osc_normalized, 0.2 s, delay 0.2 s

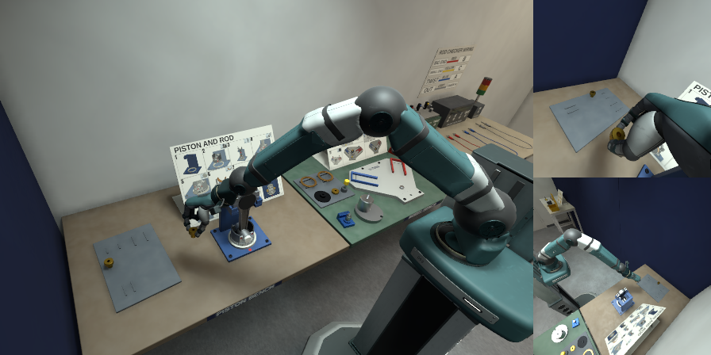R 567 -454 175, 27 13 -95, 40 -92 -1, 11, tips 16 28 124, 16 63 125, 7 45 63. Base. Camera 768 137 856, -47 -64 -61, -84 53 10

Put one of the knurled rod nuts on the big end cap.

[-0.233, -0.013, 0.173, 0.003, -0.002, -0.072, 1.00, 0.000, 0.000, 0.000, 0.000, 0.000, 0.000, 0.000, 0.000, 0.000, 0.000, 0.000, 0.000]
